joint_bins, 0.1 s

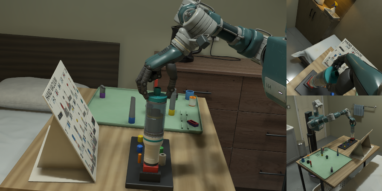R joints 112 0 -95 78 75 -86 83, 573 167 280, 0 -2 -100, 100 -7 0, 48, tips 14 15 124, 24 78 125, 6 78 125, -11 43 56, -22 42 51. Torso joints 643. Base. Camera 880 1192 615, -24 -92 -31, -97 23 7

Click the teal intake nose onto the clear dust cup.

128 128 128 128 128 128 128 86 128 127 128 128 129 128 128 129 128 128 128 128 128 128 128 128 128 128 128
